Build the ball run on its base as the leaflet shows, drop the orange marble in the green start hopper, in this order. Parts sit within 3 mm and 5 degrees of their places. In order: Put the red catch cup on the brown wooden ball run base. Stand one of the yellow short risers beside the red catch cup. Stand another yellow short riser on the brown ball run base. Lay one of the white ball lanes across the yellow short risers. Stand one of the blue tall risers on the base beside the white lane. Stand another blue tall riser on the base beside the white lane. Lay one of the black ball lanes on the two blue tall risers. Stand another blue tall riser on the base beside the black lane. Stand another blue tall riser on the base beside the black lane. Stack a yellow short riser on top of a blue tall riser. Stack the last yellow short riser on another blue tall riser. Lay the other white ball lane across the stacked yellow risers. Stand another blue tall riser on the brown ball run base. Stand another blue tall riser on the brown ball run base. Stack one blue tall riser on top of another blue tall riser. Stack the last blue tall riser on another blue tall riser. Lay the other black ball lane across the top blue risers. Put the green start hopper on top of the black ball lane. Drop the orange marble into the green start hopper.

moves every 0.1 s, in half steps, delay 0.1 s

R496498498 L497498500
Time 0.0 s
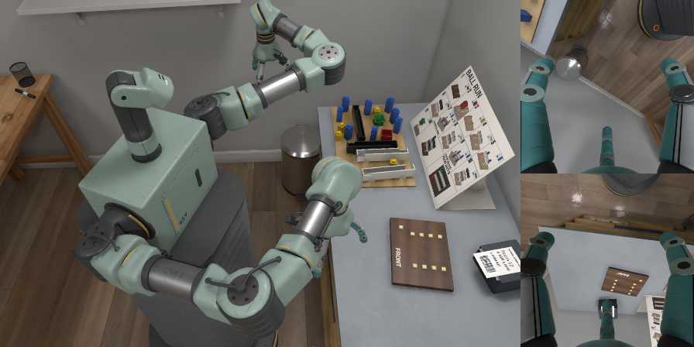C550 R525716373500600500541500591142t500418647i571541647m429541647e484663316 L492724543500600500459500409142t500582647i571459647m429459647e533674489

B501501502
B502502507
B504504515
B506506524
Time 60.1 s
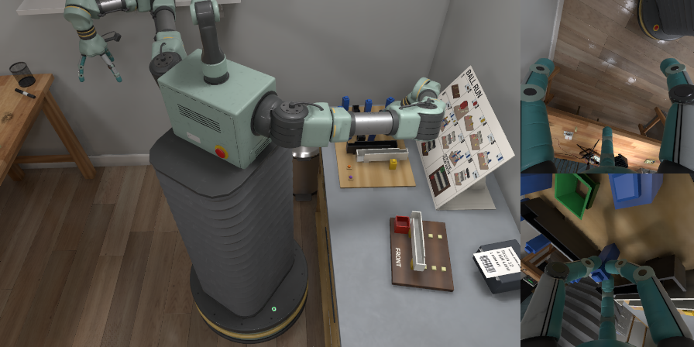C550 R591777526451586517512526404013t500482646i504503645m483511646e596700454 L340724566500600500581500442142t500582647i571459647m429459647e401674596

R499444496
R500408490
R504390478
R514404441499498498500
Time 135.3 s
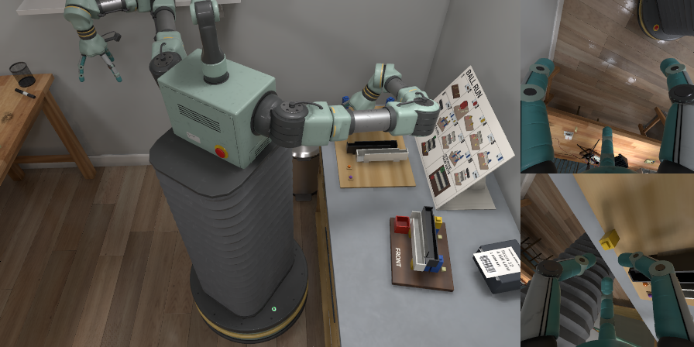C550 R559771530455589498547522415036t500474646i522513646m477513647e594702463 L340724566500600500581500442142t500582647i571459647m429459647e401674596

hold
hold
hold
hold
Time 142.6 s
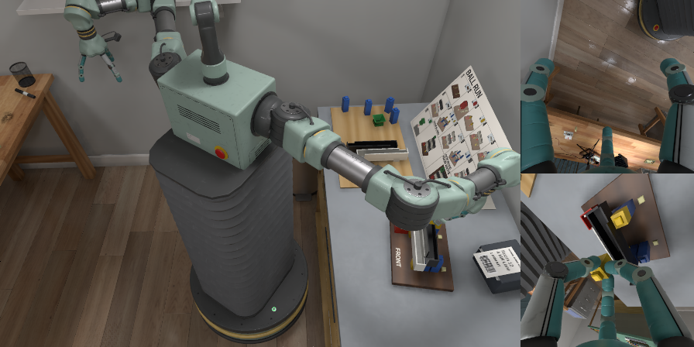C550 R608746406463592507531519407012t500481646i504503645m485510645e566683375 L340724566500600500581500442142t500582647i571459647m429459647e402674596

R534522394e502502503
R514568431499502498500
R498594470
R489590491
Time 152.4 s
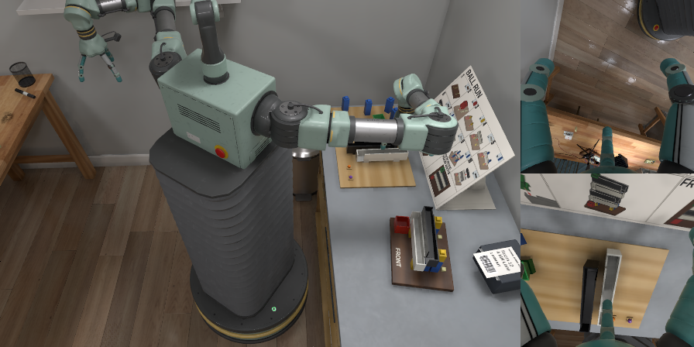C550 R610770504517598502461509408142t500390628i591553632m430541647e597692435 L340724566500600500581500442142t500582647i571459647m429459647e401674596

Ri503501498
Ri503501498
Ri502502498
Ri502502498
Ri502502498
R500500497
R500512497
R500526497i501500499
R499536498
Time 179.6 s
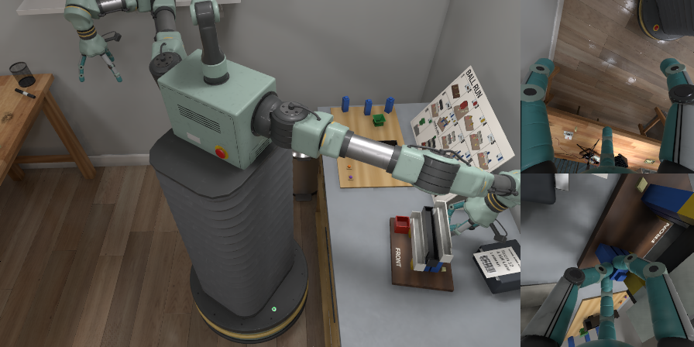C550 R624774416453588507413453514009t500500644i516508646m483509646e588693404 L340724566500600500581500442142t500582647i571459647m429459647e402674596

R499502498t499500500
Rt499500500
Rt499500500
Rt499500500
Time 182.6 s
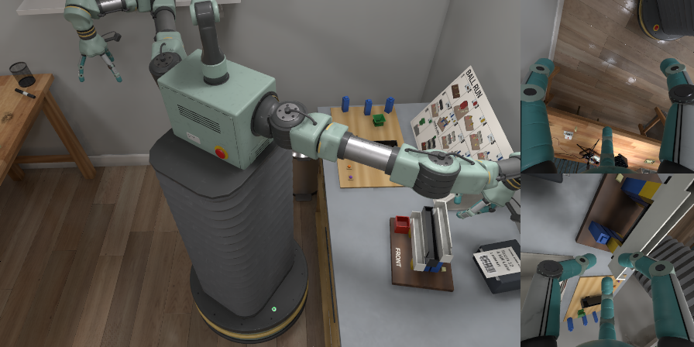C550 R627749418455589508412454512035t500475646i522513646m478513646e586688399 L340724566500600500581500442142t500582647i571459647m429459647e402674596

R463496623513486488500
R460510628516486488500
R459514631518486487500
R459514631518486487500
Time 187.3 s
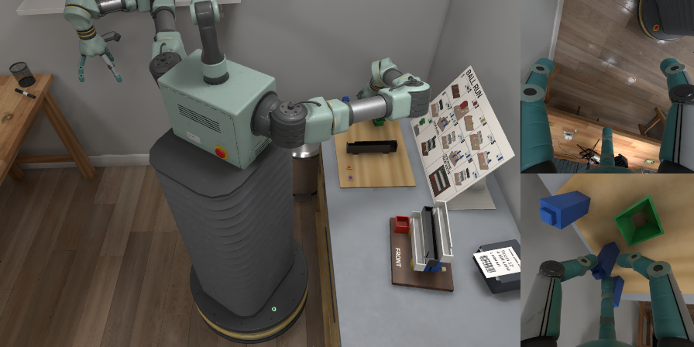C550 R588776562499593537415519450029t500478646i520511647m480511646e592697473 L340724566500600500581500442142t500582647i571459647m429459647e401674596

Rt500504500i496497500m504498500
Ri496497500m504498500
Rt500498500i496497500m499500500
Rt500498500i496498500
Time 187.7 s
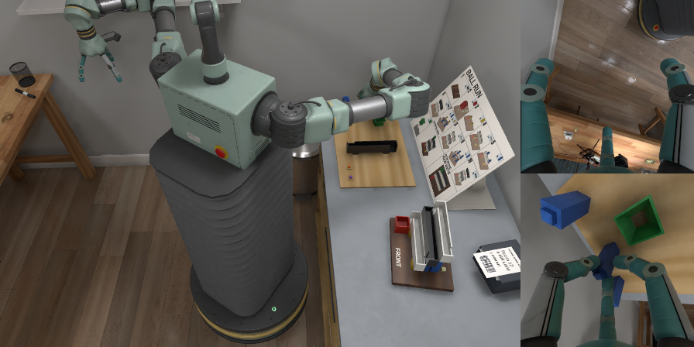C550 R588776562499593537415519450022t500480647i515509647m483511647e592697473 L340724566500600500581500442142t500582647i571459647m429459647e401674596

Ri495498500
Ri495498500
Ri495497500
Ri495497500
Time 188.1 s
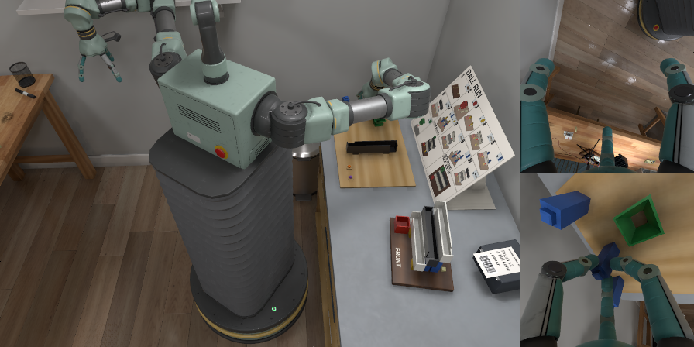C550 R589776561499593537415519450021t500478647i510506647m481511647e592697473 L340724566500600500581500442142t500582647i571459647m429459647e401674596

Ri495497500
Ri495497500
Rt500505498i494496496m507496497
Rt500510497i490494493m512493495
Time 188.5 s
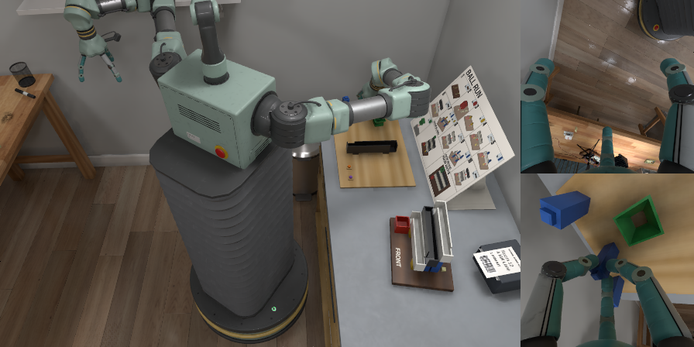C550 R589776561499593537415519450017t500478647i505503647m481511647e592697473 L340724566500600500581500442142t500582647i571459647m429459647e401674596

Rt500507498i495497496m509495497
Rt500507497i495497496m508495496
Rt500508496i493496495m509493495
Rt500509496i492496494m510492494
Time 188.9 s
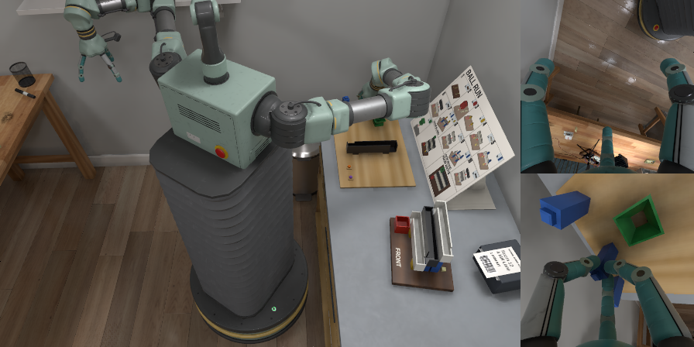C550 R589776562499593537415519450012t500481646i503502645m484510646e592697473 L340724566500600500581500442142t500582647i571459647m429459647e401674596

hold
hold
Rt500509496i492495495m511491494e498512504
R500498497501500502500e498530497
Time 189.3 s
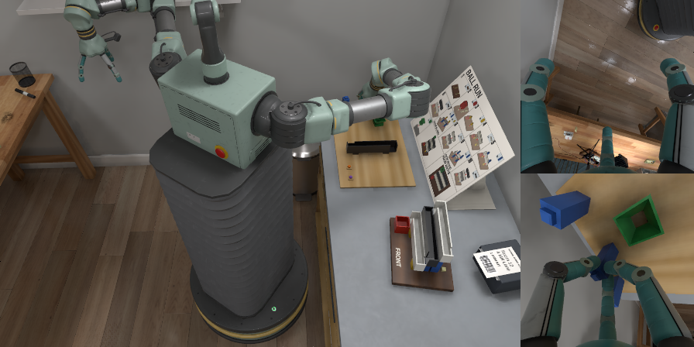C550 R588776562499593537415519450011t500481646i503502644m485510646e592697473 L340724566500600500581500442142t500582647i571459647m429459647e401674596

R500498497t500510496i491495495e497544492
Ri491495494e495556489
Re492560489
Rt500511495i491495494m512490493e490558493
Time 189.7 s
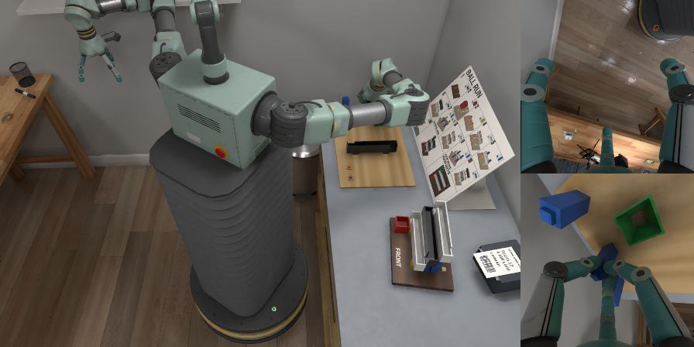C550 R588776562498593538415518450011t500481646i503502645m485510646e592703471 L340724566500600500581500442142t500582647i571459647m429459647e401674596

Re486558495
Ri490495494m513489493e484558499
Ri490495493m513489492e483558500
Rt500512495e481556501
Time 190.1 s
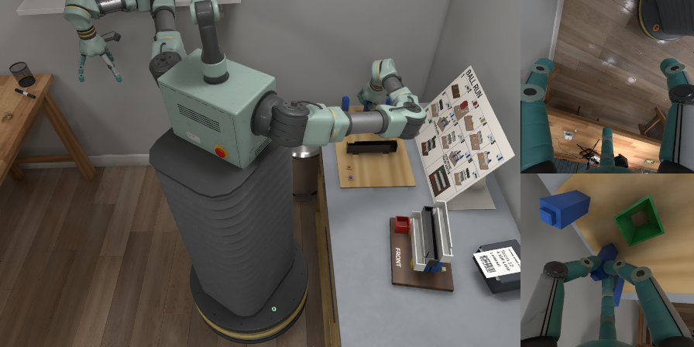C550 R589776562498593538415518450011t500481646i503502645m485510646e590713469 L340724566500600500581500442142t500582647i571459647m429459647e401674596

Re478556504
Rm514488491e476554508
Re474552509
Re473552510
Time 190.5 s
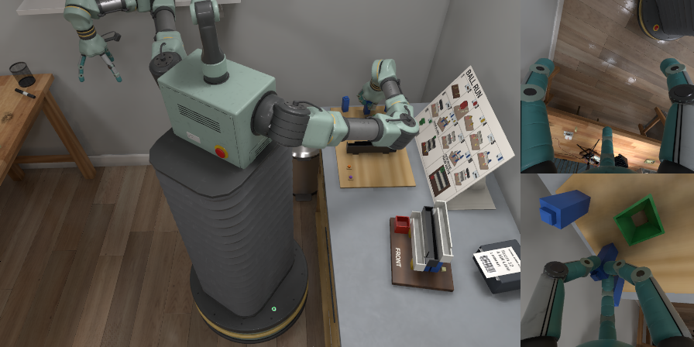C550 R589776562498593538415518450011t500481646i502502645m485510646e587722469 L340724566500600500581500442142t500582647i571459647m429459647e401674596

Re469552512
R500484497e477534512
R500460497e494504512
R509434481499496498500e515474497
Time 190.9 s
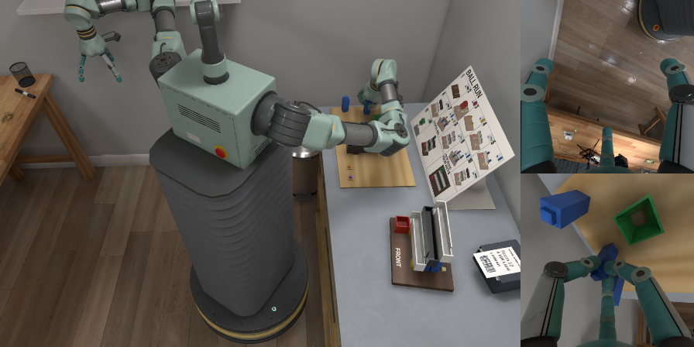C550 R589775562498593538415518450011t500481646i502502645m485510646e582731470 L340724566500600500581500442142t500582647i571459647m429459647e401674596

R520420453499490498500
R536424420496484498500
R545444393494478499500
R552462378494474499500t500513494i491495494
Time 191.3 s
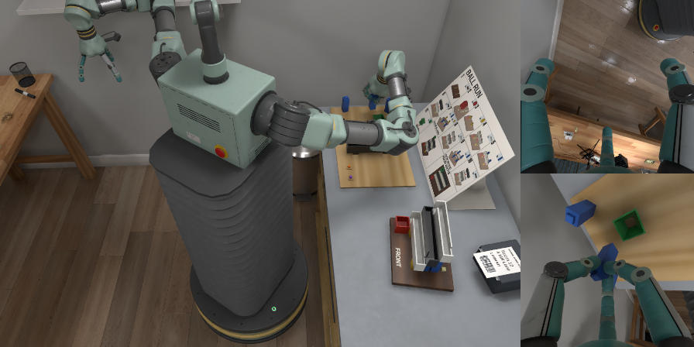C550 R593762550497593536420519443011t500481646i502502645m485510646e589723461 L340724566500600500581500442142t500582647i571459647m429459647e401674596

R555472371494472499500
R555476371496472498500
R555476371494472499500
R555476371494472499500
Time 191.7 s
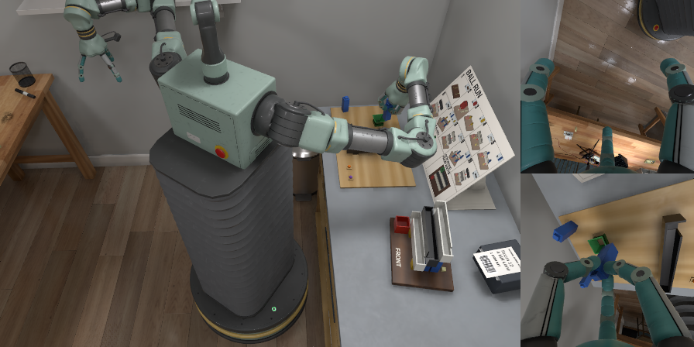C550 R602758531493594533429518432011t500481646i502502645m485510646e592718446 L340724566500600500581500442142t500582647i571459647m429459647e401674596

R555474371496472501500
R552474371497472500500i492496495m514487491
R549474370497470500500
R548474369497470500500
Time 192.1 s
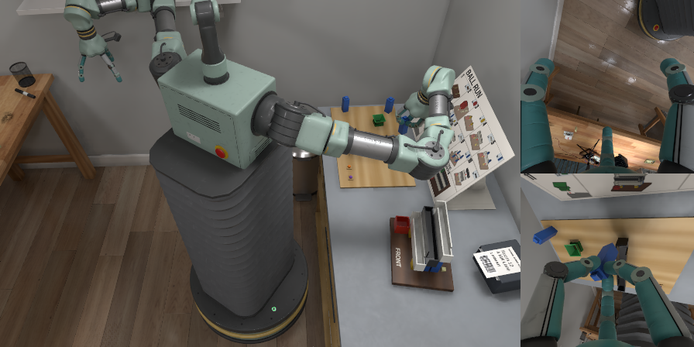C550 R611754509488595529442516420011t500481646i503502645m485510646e593709429 L340724566500600500581500442142t500582647i571459647m429459647e401674596

R545474368497470500500
R542474368498472501500
R538474369497472502500
R534474366497472502500
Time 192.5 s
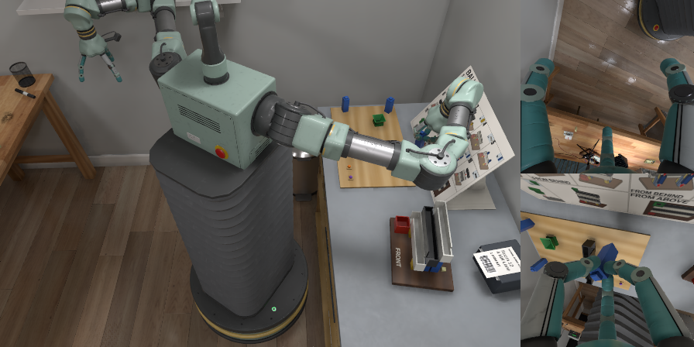C550 R619750486483595525457515411011t500481646i503502645m485510646e591700414 L340724566500600500581500442142t500582647i571459647m429459647e401674596

R531474366498470501500
R530474364498470501500
R527474364498470501500
R523474365500470503500
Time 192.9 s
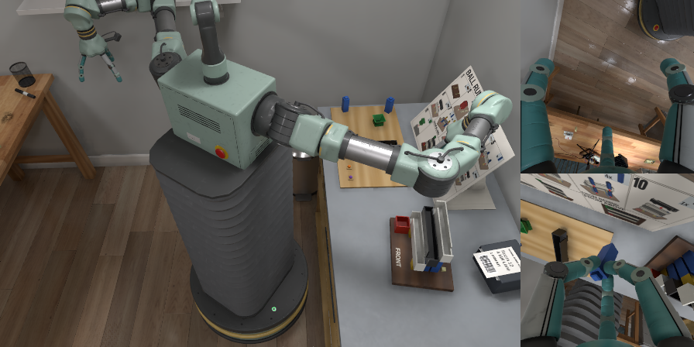C550 R625746462478595520473514405011t500481646i503502645m485510646e587692403 L340724566500600500581500442142t500582647i571459647m429459647e401674596

R519474363500470503500
R514474363500470503500
R513474362501470502500
R512474363502470503500i493497496m513486491
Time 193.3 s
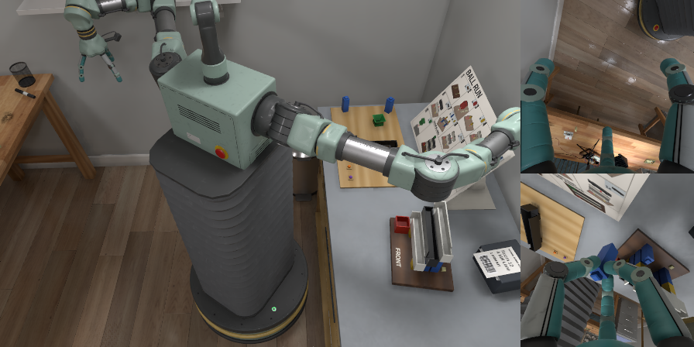C550 R628742438473595516490514401011t500481646i503502645m485510646e583686395 L340724566500600500581500442142t500582647i571459647m429459647e401674596

R510474361501470504500
R510472364501470504500
R509474363501470504500
R507478384502474503500
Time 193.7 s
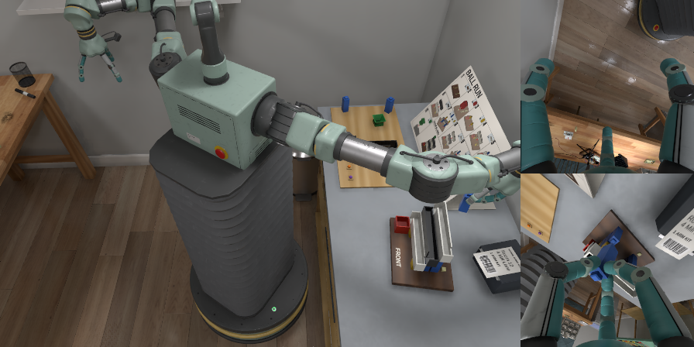C550 R631737414468594512507515401011t500481646i503502645m485509646e581682392 L340724566500600500581500442142t500582647i571459647m429459647e402674596

R502484417501482502500
R499490451501488502500t501514493
R498492467498492501500
R499494471498494501500
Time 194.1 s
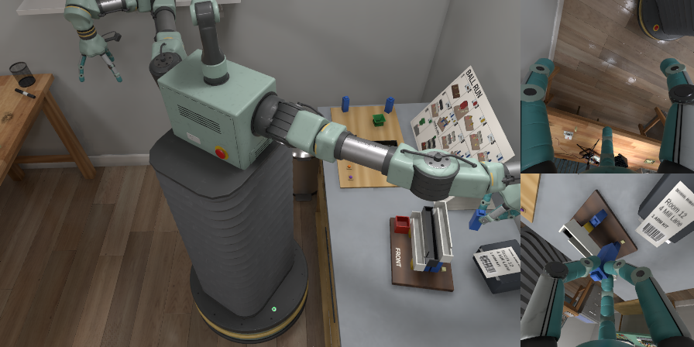C550 R632735400466593510517517403011t500481646i503502645m485509646e581681392 L340724566500600500581500442142t500582647i571459647m429459647e402674596

R499494471498494501500
R499494471500494500500
R499494471500492500500
R499492471501492502500
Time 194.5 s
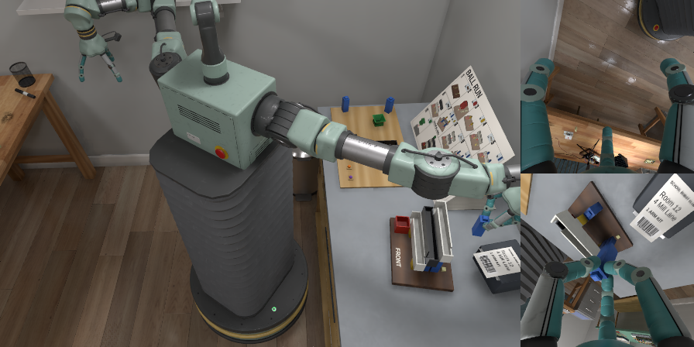C550 R632734395465593508521516404011t500481646i503502645m485510646e582682394 L340724566500600500581500441142t500582647i571459647m429459647e402674596

R497496472e511512515
R495504476500496503500e506510508
R491518484e498514501
R489520488500496500500t501514493i493496495m514486490e495500489
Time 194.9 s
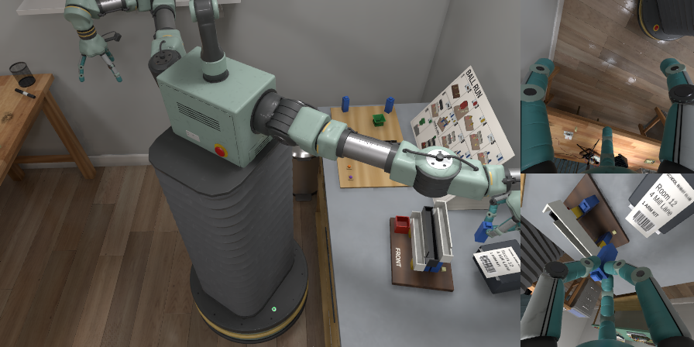C550 R632735390464593507524517404011t500481646i503502645m485510646e584683396 L340724566500600500581500442142t500582647i571459647m429459647e402673597

R488520487500496500500e492494489
R486520488
R486522488500498500500
R487524489
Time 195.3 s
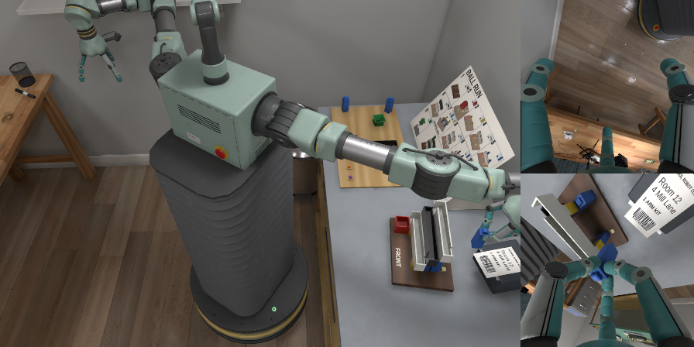C550 R630739388463593507526517405011t500481646i503502645m485510646e583682394 L340724566500600500581500442142t500582647i571459647m429459647e402674596

R489524488
R484536492500498500500
R476560498
R467584502e485488483
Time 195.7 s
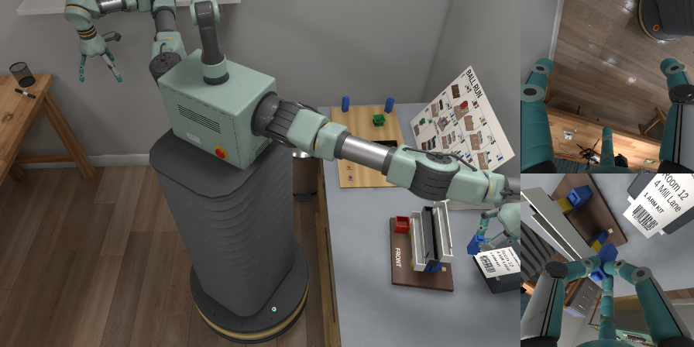C550 R629745387463593506527517405011t500481646i503502645m485510646e581682393 L340724566500600500581500442142t500582647i571459647m429459647e402674596

R459602505
R455610506
R460598507
R469578505
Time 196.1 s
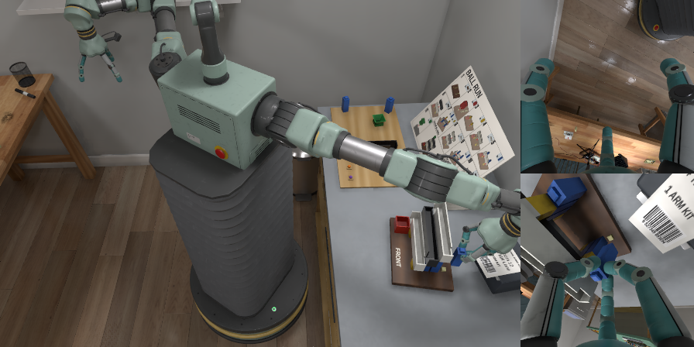C550 R622763388463593506527517405011t500481646i503502645m485510646e579681390 L340724566500600500581500442142t500582647i571459647m429459647e402674596

R482546503
R491520501502500499500
hold
hold
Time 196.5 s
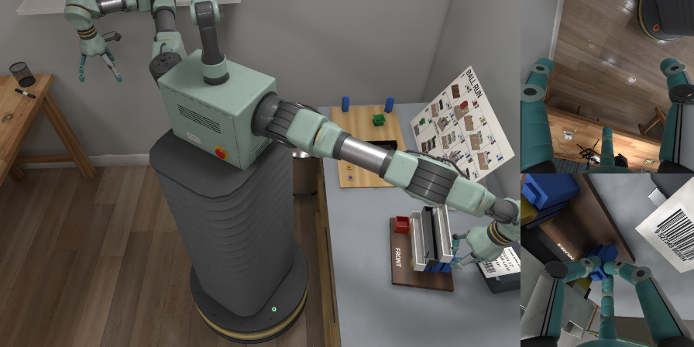C550 R619771388463593506527517405011t500481646i503502645m485510646e579683390 L340724566500600500581500442142t500582647i571459647m429459647e402674596

R497496500
hold
R497494500502498499500
R497492502502494496500
R495494504
R494496502
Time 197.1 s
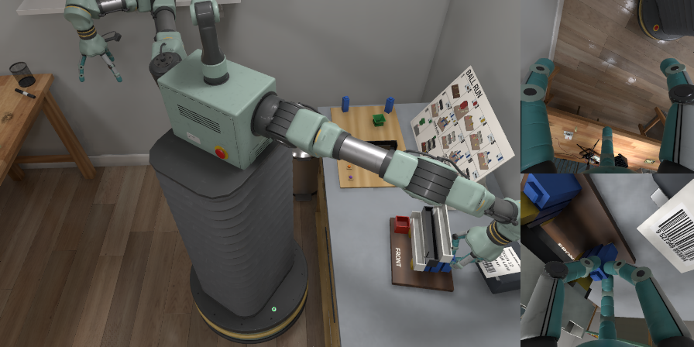C550 R619771388464593507528518406011t500481646i503502645m485510646e579682389 L340724566500600500581500442142t500582647i571459647m429459647e402674596

R494502502
R497504500t501514493i493496496m515485489
R497506500
R499508498
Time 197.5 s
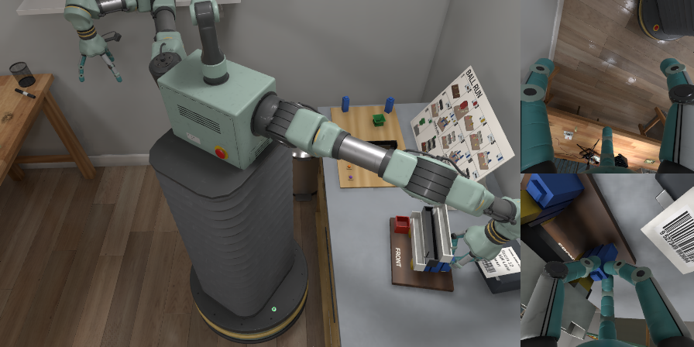C550 R618771389464593506530518406011t500481646i503502645m485510646e579681389 L340724566500600500581500442142t500582647i571459647m429459647e402674596

R497508500
R497508500
R496506498
R497504500
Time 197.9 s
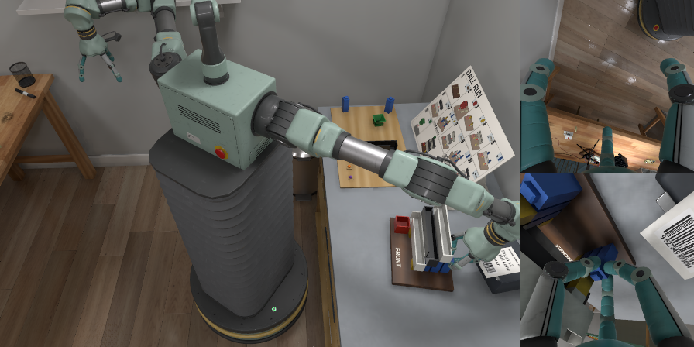C550 R619773389464593506530518406011t500481646i503502645m485509646e579682389 L340724566500600500581500442142t500582647i571459647m429459647e402674596

R499502498
hold
hold
hold
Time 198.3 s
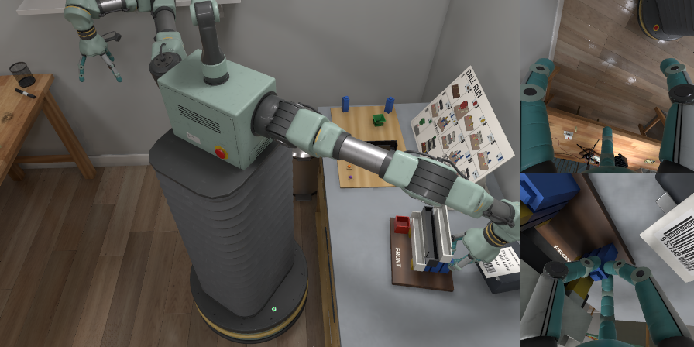C550 R619774389464593506530518406011t500481646i503502645m485509646e579683390 L340724566500600500581500442142t500582647i571459647m429459647e402674596

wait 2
R496498501
hold
R496498501
hold
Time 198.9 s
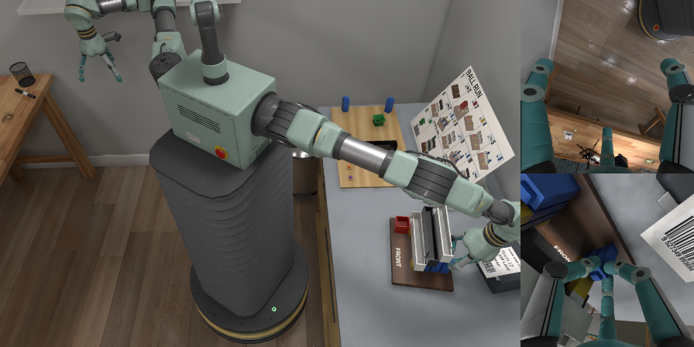C550 R618774389464593506530518406011t500481646i503502645m485509646e579683389 L340724566500600500581500442142t500582647i571459647m429459647e402674596

hold
Rt500508497i496498498m508492495
R497496500t500501500i499500500m501499500
Rt500499500i501501500m499500500
Rt500497500i503501500m498501500
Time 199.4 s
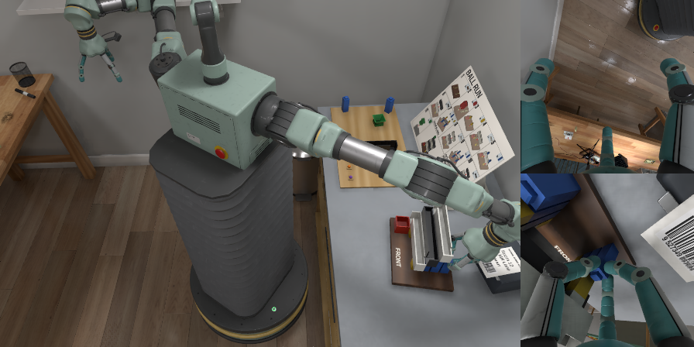C550 R618774389464593506530518406013t500480646i503502645m484511646e579683389 L340724566500600500581500442142t500582647i571459647m429459647e402674596

Rt500496500i504502500m497501500
Rt500493500i511506501m494503500
Rt500493500i516509501m493503500
Rt500497500i515508501m497501500
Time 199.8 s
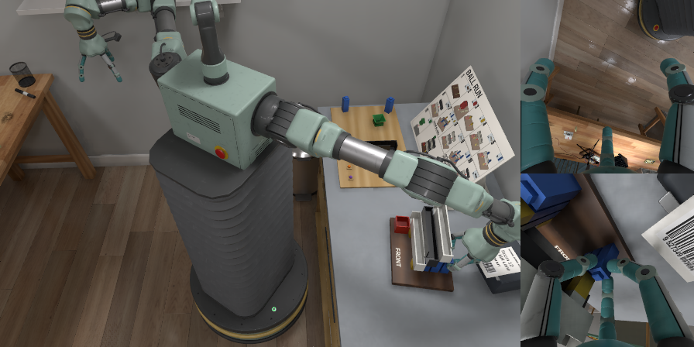C550 R618774389464593506530518406028t500473646i512507646m478513646e579683389 L340724566500600500581500442142t500582647i571459647m429459647e402674596

R499492498t500501500
R502472499
R506446498
R510412497
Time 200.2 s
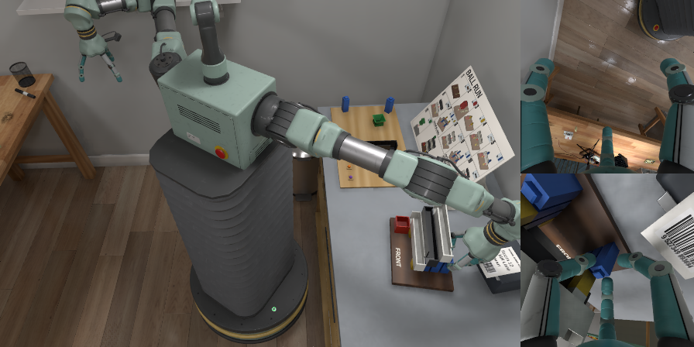C550 R619772389464593506530518406035t500474646i521512646m477513646e579682389 L340724566500600500581500442142t500582647i571459647m429459647e402674596

R513388498
R515374507
R512380523502502499500
R505412561502508499500e492468496
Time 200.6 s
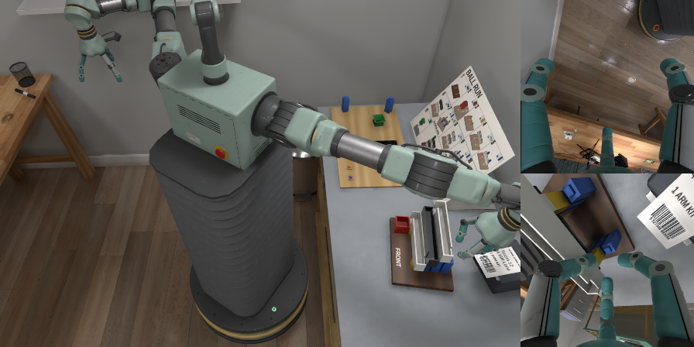C550 R621753389465593506530518406035t500474646i522512646m478513646e577674387 L340724566500600500581500442142t500582647i571459647m429459647e402674596

R498452596503512498500e494486495
R492484622506514498500
R491498630506514498500
R489504634506516498500
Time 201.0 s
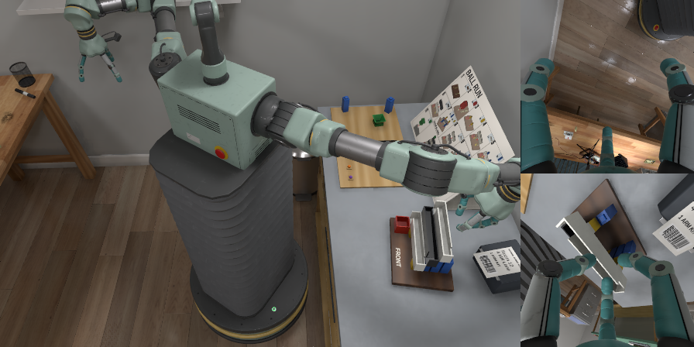C550 R622745406467594510524519405035t500474646i522512646m478513646e575670387 L340724566500600500581500442142t500582647i571459647m429459647e402674596

R488504633505516496500
R488504633505516496500
R489504631506516498500
R489504634506516498500
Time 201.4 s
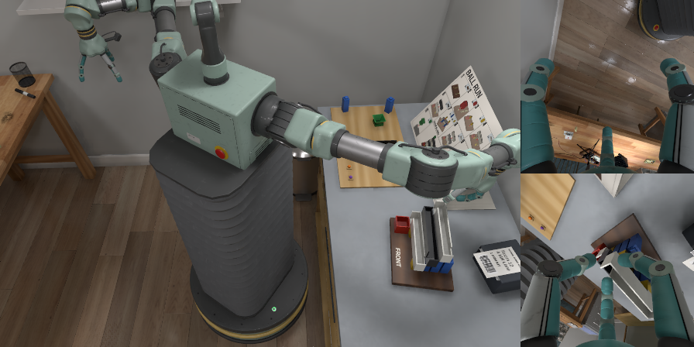C550 R620746430469594515515521403035t500474646i522512646m478513646e577673388 L340724566500600500581500441142t500582647i571459647m429459647e402674596

R489504631506516498500
R489504631506514498500
R489504631506514498500
R488504633508516497500
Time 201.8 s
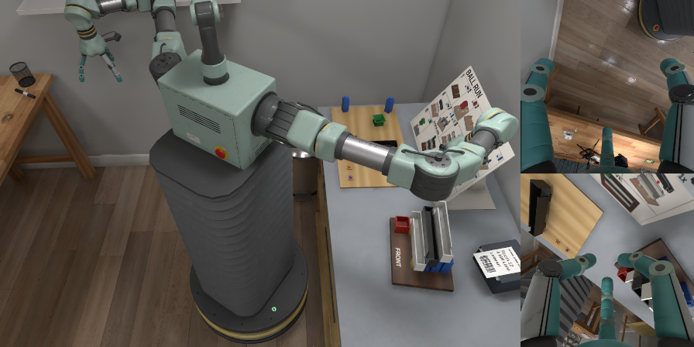C550 R619747453472594521507524403035t500474646i522512646m478513646e582683393 L340724566500600500581500442142t500582647i571459647m429459647e402674596

R488504633506516498500
R488504633507516500500e533570575
R489506631507516500500e532566585
R489504631507516500500e529560590
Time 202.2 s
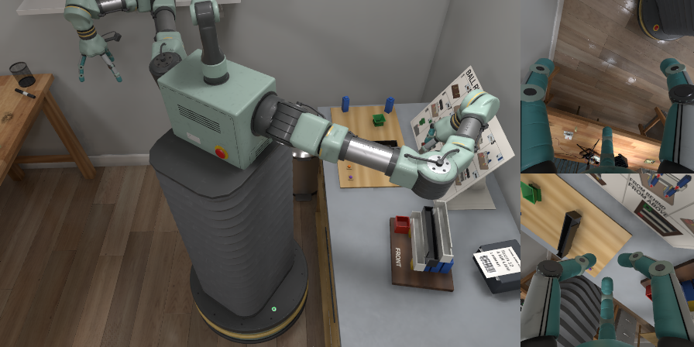C550 R617748477474593527498527404035t500474646i522512646m478513646e588696404 L340724566500600500581500442142t500582647i571459647m429459647e402674596

R489506631506514498500e524558594
R488504633506514498500e521552601
R488504633507514500500e518540603
R489504631507516500500e512538605
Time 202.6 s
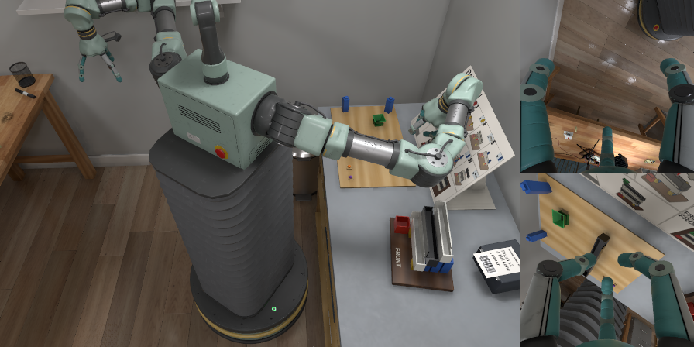C550 R615750504478592533488531406035t500474646i522512646m478513646e593707424 L340724566500600500581500442142t500582647i571459647m429459647e401674596

R489504631507516500500
R489504631507516500500
R489504631507514500500
R489504631507514500500
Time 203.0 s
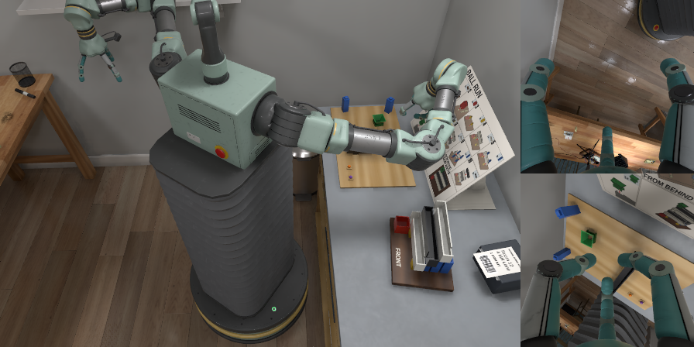C550 R614751524480590538480534408035t500474646i522512646m478513646e594712438 L340724566500600500581500442142t500582647i571459647m429459647e401674596

R489506631507514500500
R489506631507516500500
R490508629508514501500
R490526616507514500500
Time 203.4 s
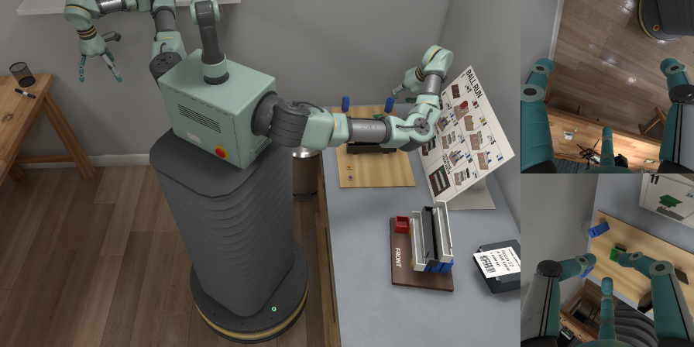C550 R613752548483589543472537412035t500474646i522512646m478513646e592714458 L340724566500600500581500442142t500582647i571459647m429459647e401674596

R492546595507510500500
R494560559504508499500
R497558527
R501540504
